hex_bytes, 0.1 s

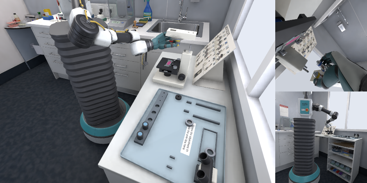R 208 308 778, 90 -19 -39, 39 0 92, 57, tips 16 12 124, 21 83 125, 4 84 125, -12 92 122, -28 104 103. Base. Camera 1382, -2 65 76, 100 3 0

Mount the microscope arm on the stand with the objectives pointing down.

81B7F780A800800800907800800800800800800800800800800800800800800800800800800
